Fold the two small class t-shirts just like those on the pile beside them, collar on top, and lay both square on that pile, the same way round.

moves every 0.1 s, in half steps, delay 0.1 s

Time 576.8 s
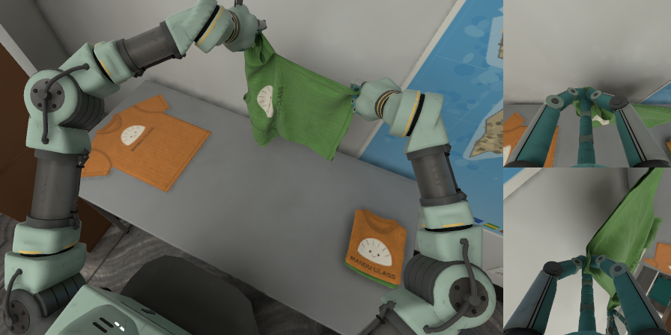C558 R571611377498553585404522484001t500492647i507505648m492505647e580608263 L504592409537550579589457485000t500507648i507494648m494494648e421583333

hold
R496498499
hold
hold
R496498499
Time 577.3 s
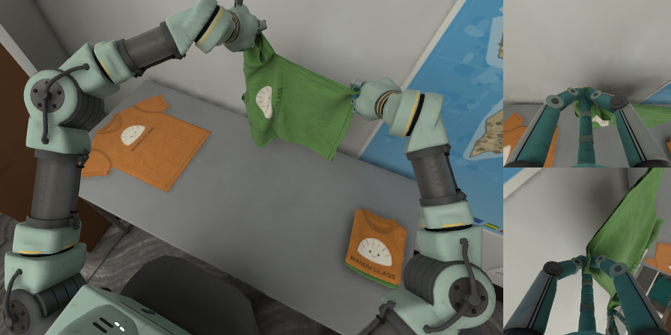C558 R571611378498553585404522484001t500492647i507505648m492505647e580608263 L504592409537550579589457485000t500507648i507494648m494494648e421583333

hold
hold
hold
hold
hold
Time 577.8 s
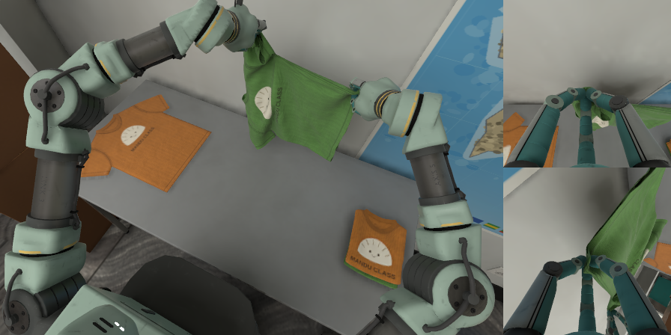C558 R571611378498553585404522484001t500492647i507505648m492505647e579608263 L504592409537550579589457485000t500507648i507494648m494494648e421583333

hold
hold
hold
hold
hold
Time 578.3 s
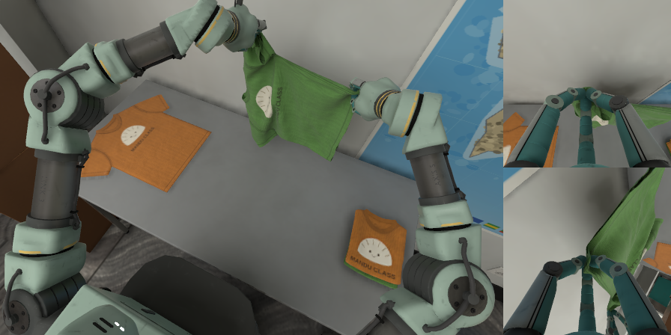C558 R571611378498553585404522484001t500492647i507505648m492505647e579608263 L504592409537550579589457485000t500507648i507494648m494494648e421583333

hold
hold
hold
hold
hold
hold
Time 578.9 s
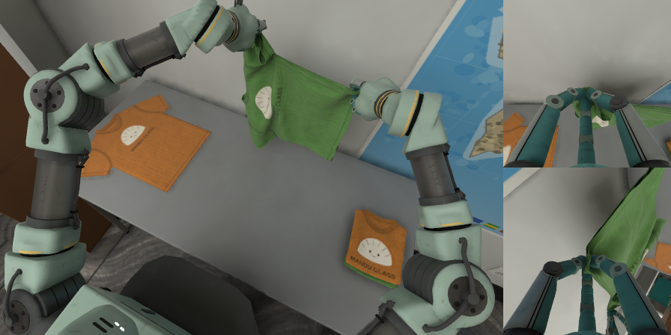C558 R571611378498553585404522484001t500492647i507505648m492505647e579608263 L504592409537550579589457485000t500507648i507494648m494494648e421583333

hold
hold
hold
hold
R491506484496500501500 L491504484496498501500
R486514471491500502500 L486514471491498504500
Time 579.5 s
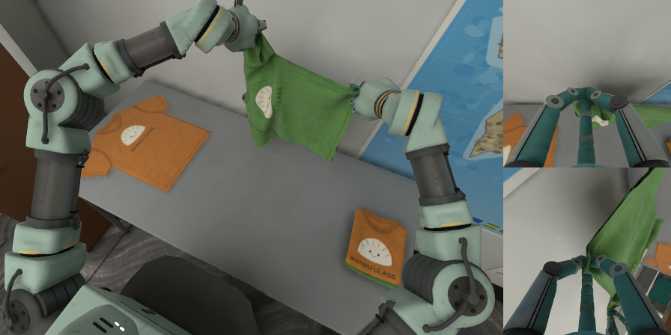C558 R571611378498553585404522484001t500492647i507505648m492505647e579608263 L504592409537550579589457485000t500507648i507494648m494494648e421583333

R482520458489500504500 L480520459487500505500
R482520456487500505500 L478522457487500505500
R482520456487500505500 L476520458487500505500
R482520458486500507500 L478522459486500507500
R482522458487500505500 L477522461486500507500
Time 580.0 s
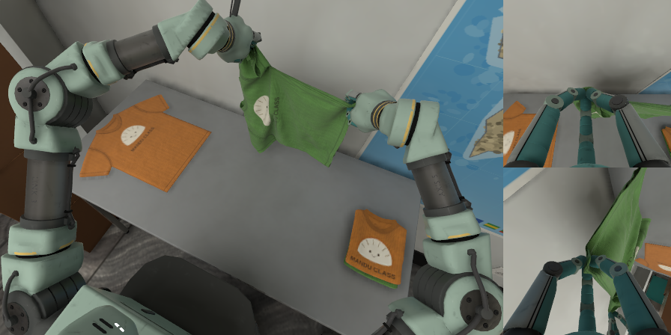C558 R568616370496560580403517482001t500492647i507505648m492505647e582608259 L500597401534558574591459490000t500507648i507494648m494494648e417581332

R482522458487500505500 L480524459484500507500
R478528455485500505500 L478530457484500507500
R477534453484500507500 L477536453484500507500
R475542452484498509500 L475540452484500507500
R477544453484500509500 L475542450482500509500
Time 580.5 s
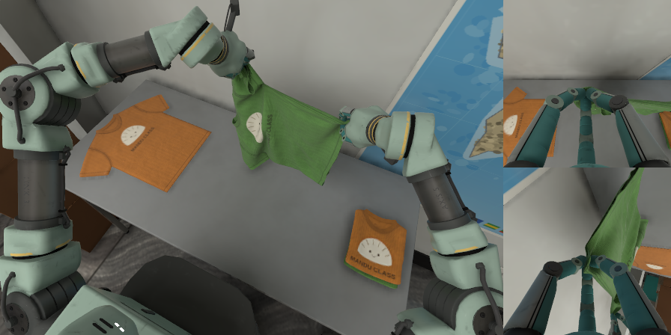C558 R564623360493568573402511481001t500492647i507505648m492505647e585608254 L496604392531567567593463494000t500507648i507494648m494494648e413579331

R477544453484500507500 L475542450482500509500
R477542451484500507500 L475542450482500509500
R475542450482500507500 L475542452482500507500
R475542450482498507500 L475542450482500507500
R475544452482500509500 L475544450482500509500
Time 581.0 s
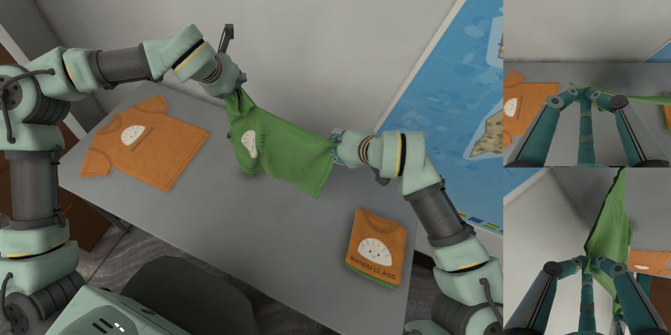C558 R559633350489576565402503480001t500492647i507505648m492505647e588611250 L491614382527577558595468498000t500507648i507494648m494494648e408579331

R475544452484500509500 L475544452482500509500
R475544452484500509500 L477544453482500509500
R477542451484500507500 L477544453482500509500
R475544450484498507500 L475542450482500509500
R477544451482500507500 L475542450484500509500
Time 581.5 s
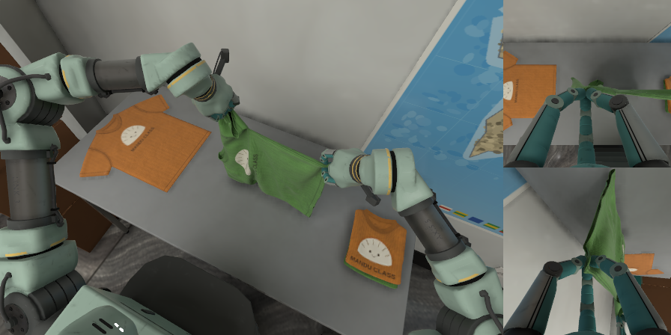C558 R555643340485582555402495480001t500492647i507505648m492505647e591614246 L487624372522585547596474502000t500507648i507494648m495494648e404581332

R475544452482500507500 L475542450484500507500
R477542453484500507500e506510489 L477544451482500509500
R475542452484500507500 L475544452482500509500
R477542451484500509500 L475544452482500509500e494508507
R475544450484500509500 L475544452482500509500
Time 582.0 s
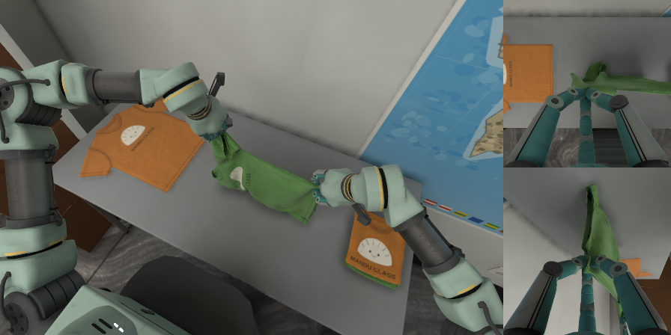C558 R550653330480587545403488481001t500492647i507505648m492505647e593616242 L482634361517592536598480505000t500507648i507494648m495494648e402583333

R477544451484500509500 L477544453482500507500
R475544452484498507500 L477544451482500509500
R477540454484498507500 L477542453484500507500
R484528468489500504500 L482528466489500506500
R491514482493500503500
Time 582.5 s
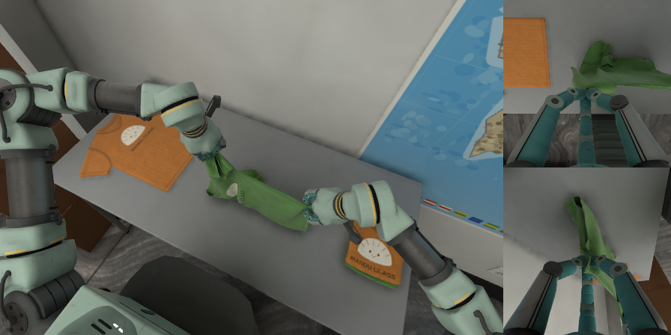C558 R545663319475590535404480483001t500492647i507505648m492505647e595620239 L477644351512596525599486507000t500507648i507494648m495494648e400585334

hold
hold
hold
hold
hold
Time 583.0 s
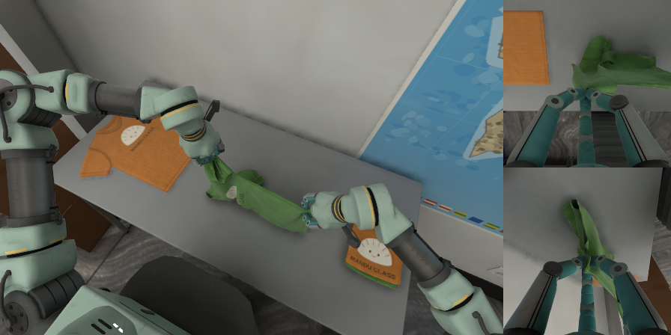C558 R545664318474591533404479483001t500492647i507505648m492505647e595621239 L477645350511597523599487507000t500507648i507494648m495494648e400586335

R498496500
hold
hold
hold
hold
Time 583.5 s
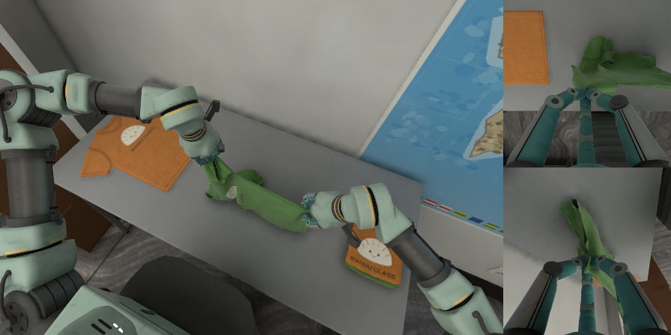C558 R545664318474591533404479483001t500492647i507505648m492505647e595621239 L477645350511597523599487507000t500507648i507494648m495494648e400586335

hold
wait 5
R495472497 L494474499
R493448494 L490452498502500498500
R489428494 L487432495
R487428491502500498500 L485430495
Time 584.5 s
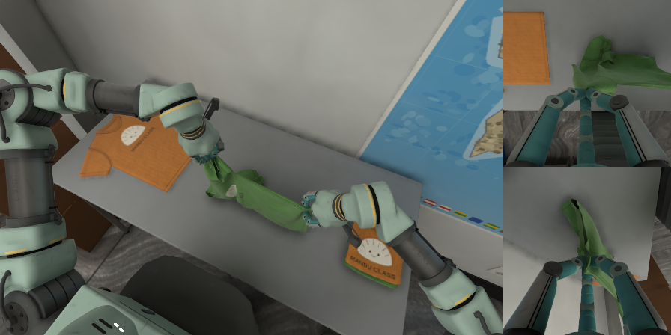C558 R544661318474591533404479483001t500492647i507505648m492505647e595619239 L476642350511597523599487507000t500507648i507494648m495494648e399584334

R485428493 L485430493502500498500
R483430493 L485430493
R484430491 L484430491
R482432488 L482432488502498500500
R481432484502500500500 L481432484
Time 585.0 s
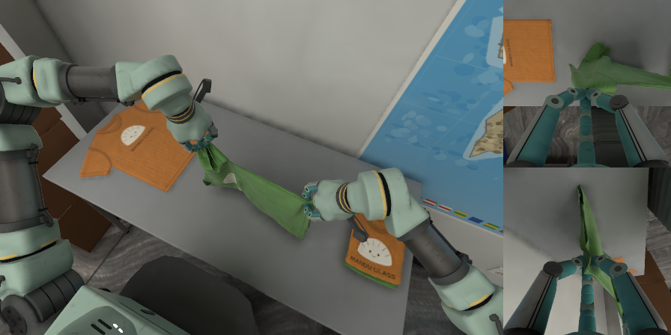C558 R542646317475591534404480483001t500492647i507505648m492505647e593612240 L473627349512596525599486507000t500507648i507494648m495494648e396578328

R479432483 L479432482504500499500
R478434479 L478434479
R478436479 L478436477
R475438474500500498500 L475438474502500498500
R475438473 L475440473
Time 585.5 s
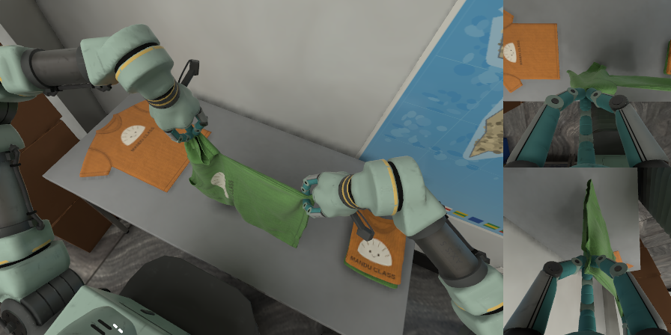C558 R538632313475590535404480483001t500492647i507505648m492505647e590604239 L469614345513595527599485507000t500507648i507494648m495494648e393572322

R474440468502500498500 L472442468
R471444463e486464487 L471444463502500500500
R469448461502500500500 L469446459502500498500
R468450457 L470450457
R466454454 L468454455502500498500
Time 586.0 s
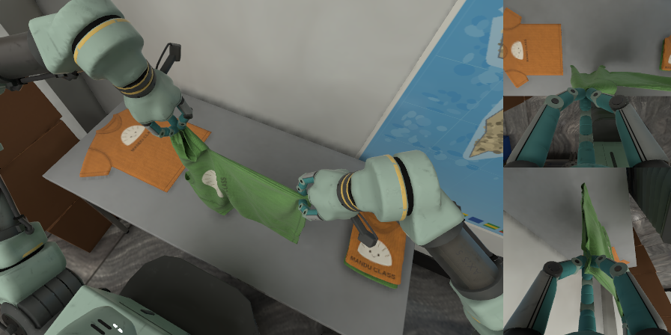C558 R532620307476590536403481483001t500492647i507505648m492505647e588597237 L464602339513595528599484506000t500507648i507494648m495494648e389567315

R467458451 L467460452
R466466448500500500500 L466466448
R466470446502500498500 L464470446502500500500
R464474444 L462474443e475498485
R466478444 L464478444504500499500e477504493
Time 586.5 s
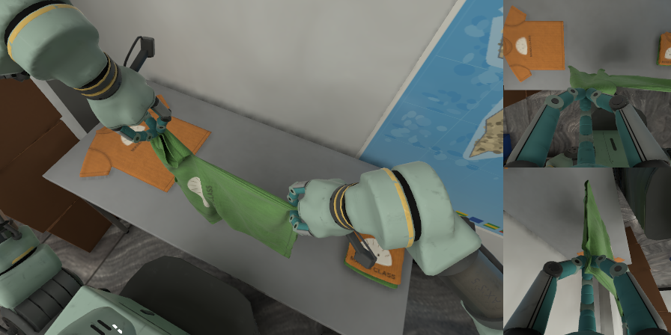C558 R526612297476590537403481483001t500492647i507505648m492505647e586592234 L457594329514595529598483506000t500507648i507494648m495494648e384564308

R475484460 L475486460e485506503
R486492479 L488492479
hold
hold
hold
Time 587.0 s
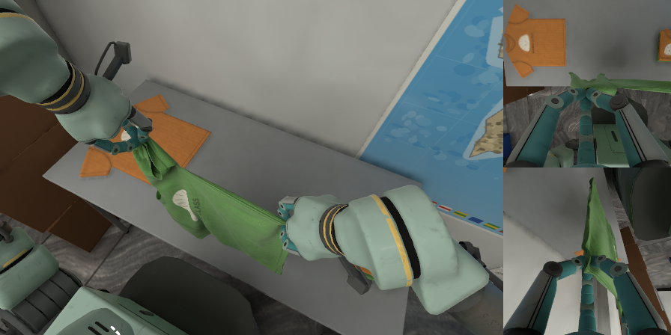C558 R521609290476590538403482483001t500492647i507505648m492505647e585589231 L453591321515594531598483506000t500507648i507494648m495494648e380564307

hold
L496498497
L496498497
hold
R502500502 L502500502
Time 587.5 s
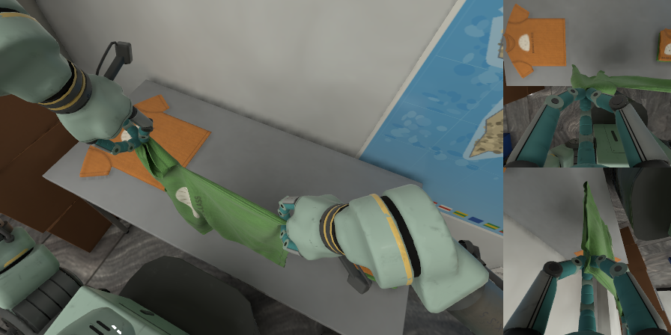C558 R521610290476590537403481483001t500492647i507505648m492505647e585589231 L453591322514594531598483506000t500507648i507494648m495494648e380564307

R509508508 L509506508
R515514515 L515514515
R518520520 L518518520
R520520520 L520520522
R520520520 L520520522
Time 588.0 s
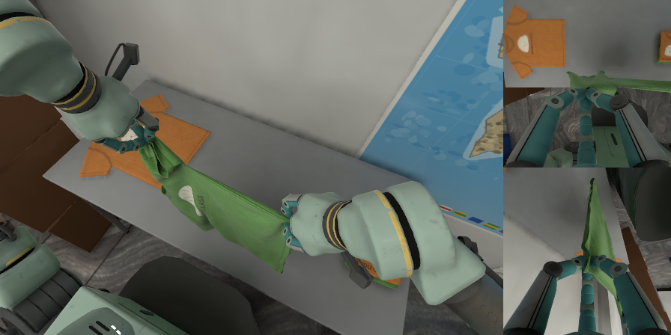C558 R523612292476590537403481483001t500492647i507505648m492505647e586591232 L455593324514594531598483506000t500507648i507494648m495494648e382565309

R521520518 L518520520
R520520520 L518520520
R522524523502500500500 L520522522
R523530529502500498500 L523530529
R525538536504500499500 L525538536
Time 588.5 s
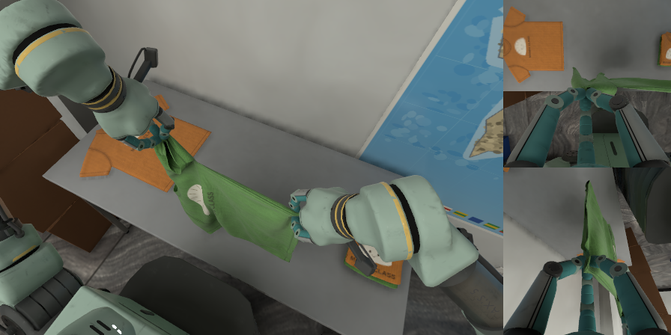C558 R528617297476590537403481483001t500492647i507505648m492505647e588595232 L460598329514594531598483506000t500507648i507494648m495494648e385566313

R527542538 L527544538502500498500
R527544540504500499500 L527544540
R527544538 L527544538
R527544538 L525544538502500498500
R527544538502502498500 L527544540
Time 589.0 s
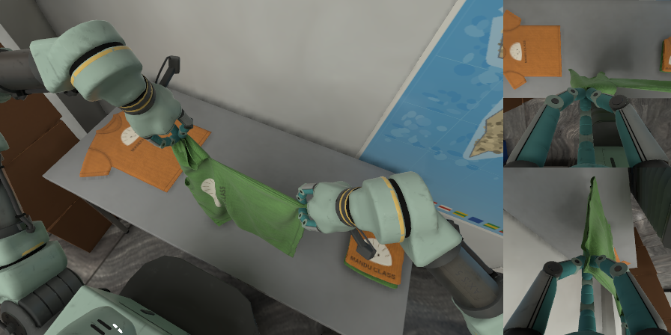C558 R534626305477589539403482482001t500492647i507505648m492505647e591601234 L466607337515594532598482506000t500507648i507494648m495494648e389571320

R529542540503502496500 L527544540502500498500
R527542540505500497500 L527544540502500498500
R527542540 L527544540
R527544540504500499500 L527544540502500498500
R527544540 L527544540502500498500
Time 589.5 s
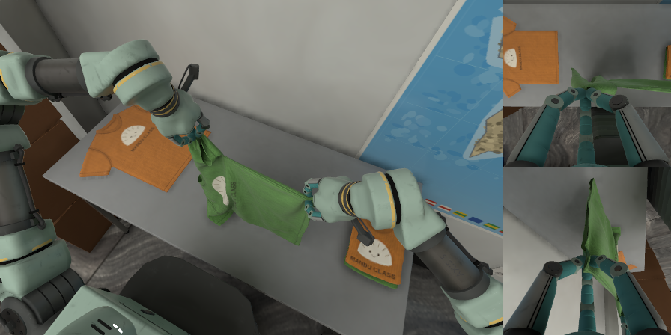C558 R540636314478588541403484482001t500492647i507505648m492505647e592607237 L472617346515593533598482506000t500507648i507494648m495494648e394576326

R527544540504500499500 L527544540
R527544540502500498500 L527544540502500498500
R527542540505500497500 L525544540502500498500
R527544540 L527544538504500499500
R527544538 L525544538
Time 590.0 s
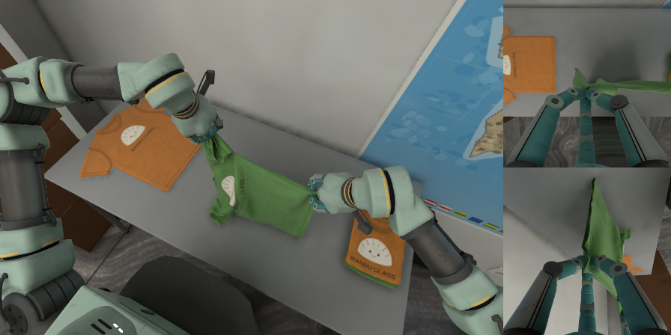C558 R546645323479588543403485482001t500492647i507505648m492505647e593613240 L478627355516593534598481505000t500507648i507494648m495494648e398582332

R529544538502500498500 L527542538502500498500
R529544538504500499500 L527542540502500498500
R527542540 L527544540502500498500
R527542540 L527544540
R527542540502500498500e495522524 L525544540502500498500
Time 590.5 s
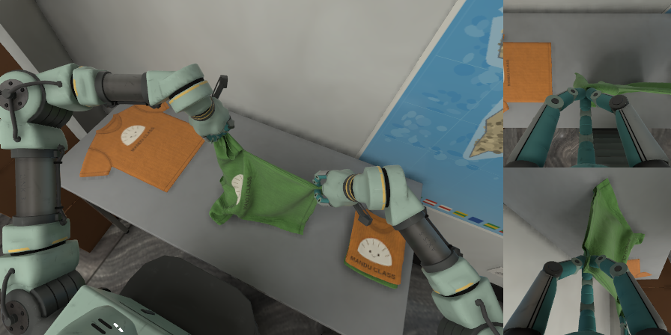C558 R553655332479587545403487481001t500492647i507505648m492505647e593619243 L484637364516592536598480505000t500507648i507494648m495494648e404587337

R527544540e496522522 L527544540503500496500
R527544540505502497500 L527544540
R527542540 L527544540504500499500
R524538533 L522538535
R514524521502500498500 L514524521
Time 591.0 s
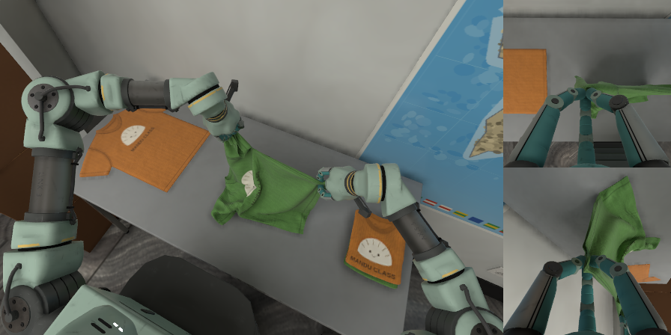C558 R559665341480586547402488482001t500492647i507505648m492505647e593624247 L490647373518591537598479505000t500507648i507494648m495494648e410594341

hold
L498500500500500498500
hold
hold
hold
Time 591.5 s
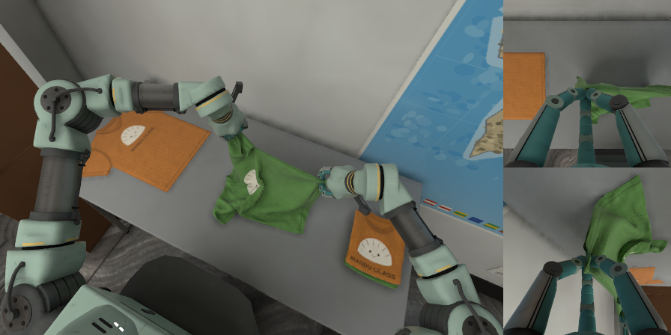C558 R561669344481586548402489481001t500492647i507505648m492505647e592626249 L492650376518591538598479505000t500507648i507494648m495494648e412596342

hold
hold
L498496498
hold
hold
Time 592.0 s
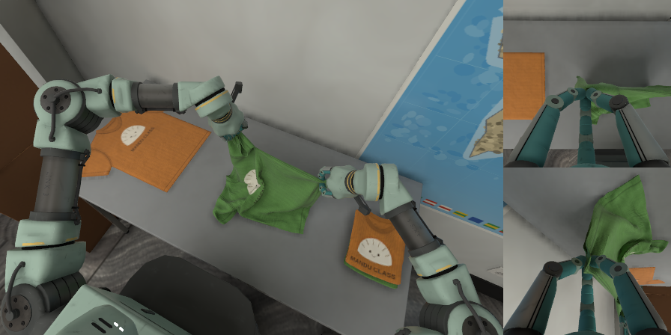C558 R561669344481586548402489481001t500492647i507505648m492505647e592626249 L492650376518591538598479505000t500507648i507494648m495494648e411597342

R495506487496500501500 L495508485496500501500
R491518474491500504500 L489518471491500504500
R487528463487500505500 L486528460489500506500
R486530460486500507500 L484528458487500505500
R484528460486498507500 L486528456487500505500
R484528460486498507500 L486528456487500505500
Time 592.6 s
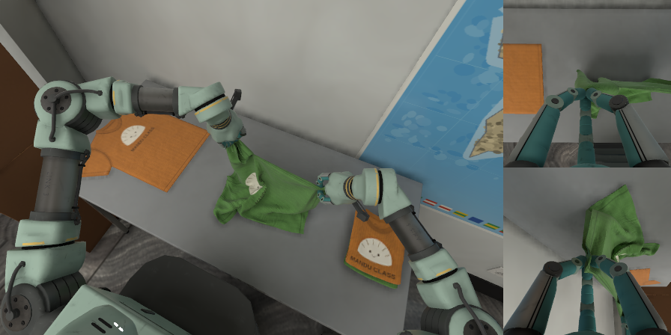C558 R559673339479588542403485482001t500492647i507505648m492505647e593627247 L490654371515593533598482506000t500507648i507494648m495494648e411597342

R486528460487498505500 L486530456487500505500
R486530460487500505500 L484532456487500505500
R485532462487500505500 L482534456487500505500
R483532464489500506500 L482538458489500506500
R484534466489500504500 L480542457489500506500
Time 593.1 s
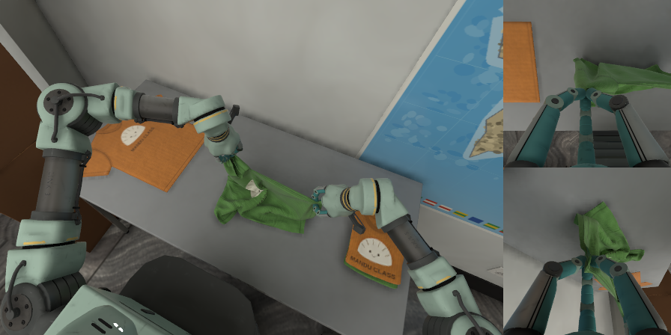C558 R556680331474591534404479483001t500492647i507505648m492505647e594630244 L488661361512596524599486507000t500507648i507493648m495494648e410600343

R484534466491500504500 L480544455489500506500
R486536467491500504500 L480544455487500505500
R486534467491500504500 L481544453487500505500
R484534466491500504500 L481544453487500505500
R484534466491500504500 L481544453489500506500
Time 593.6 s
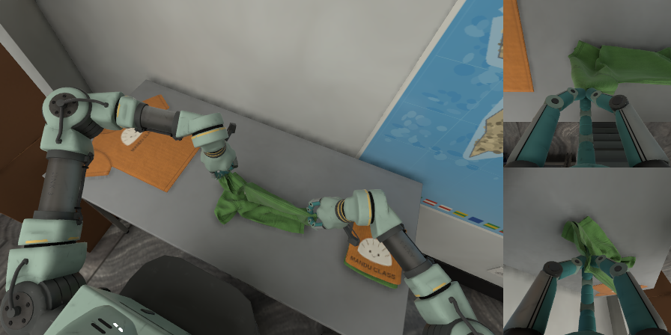C558 R553688324471592527404474485001t500492647i507505648m492505647e595633242 L484671352508599515599491508000t500507648i507493648m495494648e409605345

R484536466491500504500 L480542455489500506500
R486534467491500504500 L480544455489500506500
R484536466491500504500 L480544455489500506500
R484534466491500504500 L480544455489500506500
R484536466491500504500 L480544455489500506500
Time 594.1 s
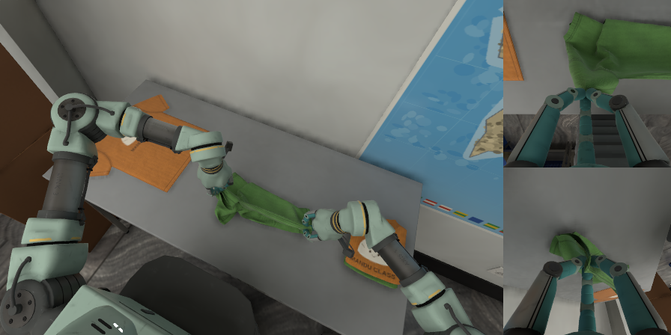C558 R551696317468592521405470487001t500492647i507505648m492505647e596637239 L480681342503600507600496509000t500506648i507493648m495494648e409610347

R486534467491500504500 L480544457489500504500
R487528471491500502500 L480546457491500504500
R490522478493500503500 L482548460491500502500
R491516484493500503500 L481550462493500503500
R491514486 L481550462493500503500
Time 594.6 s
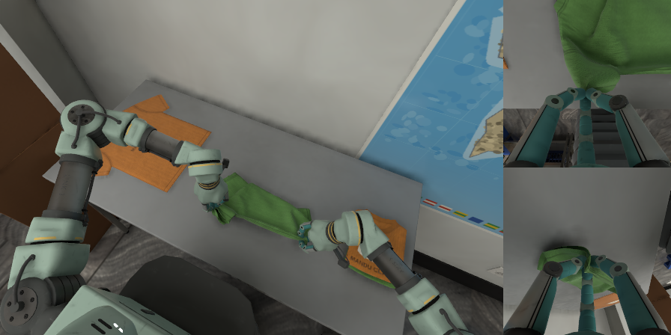C558 R548703310466593515406467489001t500492647i507505648m492505647e597641237 L476691333500600499600500509000t500506648i507493648m495494648e409617349

R490514488493500503500e499502506 L481550463
R490514488 L481550462495500503500
R490514488493500503500 L481552462494500501500
R491514486 L479550461493500503500
R491516486495500503500 L479550461
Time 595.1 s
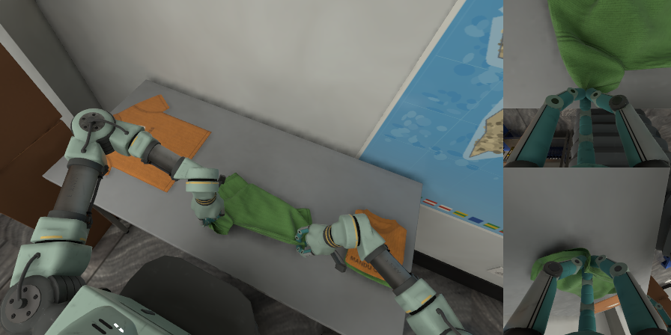C558 R547706308464593512407465490001t500492647i507505648m492505647e597642237 L473702325498600495600502509000t500506648i507493648m495494648e410625350

R493514486496500501500 L481546463495500503500
R494510491496500501500 L487532475
L493516486
hold
hold
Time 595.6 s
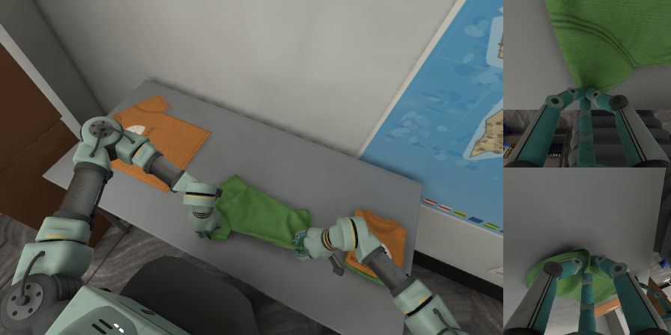C558 R545710305463592508407463492001t500492647i507505648m492505647e596643237 L470711319496600492600504509000t500506648i507493648m495494648e410632351

hold
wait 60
R496486507502500498500 L498480512502500498500
R494474517504500499500 L497462526
R493464527507500497500 L498446538505500497500
R490462529 L498442540505500497500
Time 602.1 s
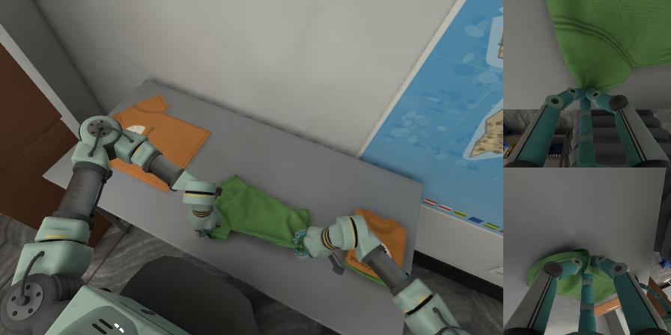C558 R545708307463593509407464491001t500492647i507505648m492505647e596643238 L470709321497600493600504509000t500506648i507493648m495494648e409630350

R490462529505500497500 L498442538507502497500
R492462529505500497500 L498442538507500497500
R492462529507500497500 L498442538507500497500
R492462529507500497500 L498442538505500497500e485458491
R490462529 L498442540505500497500e484456491
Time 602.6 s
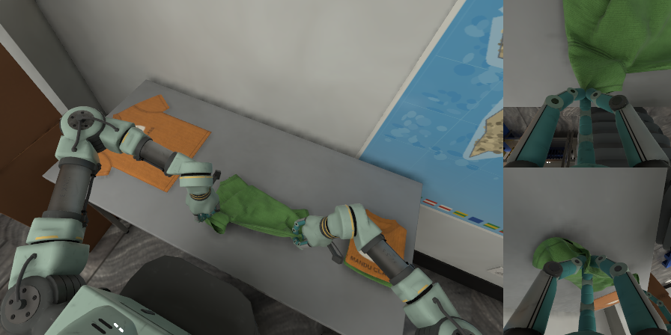C558 R544701313465593513406466490001t500492647i507505648m492505647e595639242 L470697329499600497600501509000t500506648i507493648m495494648e404621349

R488464528505500497500 L494446540504500499500
R476476530504500499500 L478462536504500499500
R463488533 L460482535
R450498537 L447498532
R443502538 L443502531
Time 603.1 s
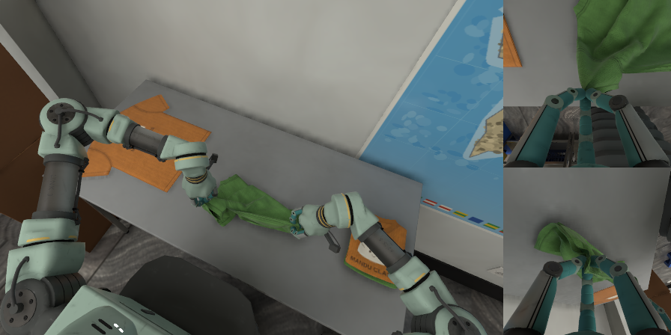C558 R540695320466593516406467489001t500492647i507505648m492505647e593637248 L467688338500600500600500509000t500506648i507493648m495494648e399614347

R444502536 L443504531
R447504532 L445506528
R458510518498500500500 L455520511500500502500
R469518504498500502500 L467536493498500502500
R479524492495500503500 L474548478495500503500
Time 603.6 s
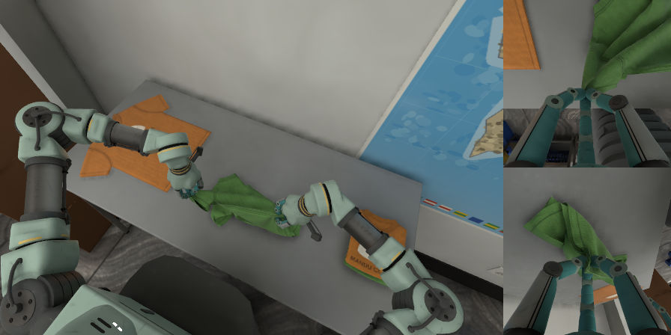C558 R529696327466593516406468489001t500492647i507505648m492505647e588638259 L456689344500600500600500509000t500506648i507493648m495494648e387616345

R484528487495500503500 L477552473495500503500
R482526486495500503500 L477552473495500503500
R482528486495500503500 L477554473495500503500
R480528486495500503500 L477554473493500503500
R482528486493500503500 L477554473
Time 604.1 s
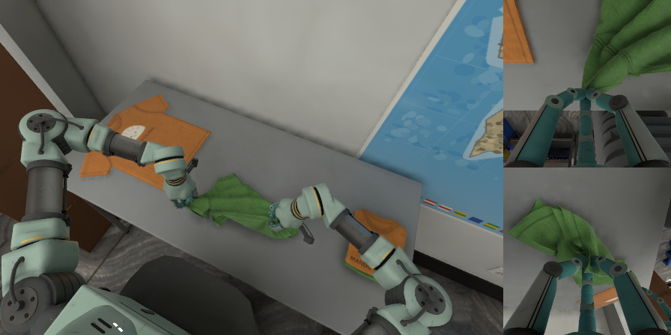C558 R525702325464593513407465490001t500492647i507505648m492505647e587642260 L451701340498600496600502509000t500506648i507493648m495494648e384623346

R482526486 L477554473494500501500
R484524487496500501500 L477550473496500501500
R488516489498500502500 L484534480
L492516488
hold
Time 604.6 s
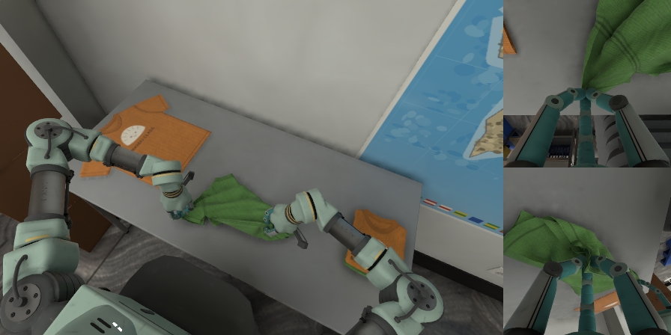C558 R522708323463592509407464491001t500492647i507505648m492505647e586646261 L446712334497600492600504509000t500506648i507493648m495494648e382630346

R500498498
L500498498
hold
hold
R500498498
R502498498
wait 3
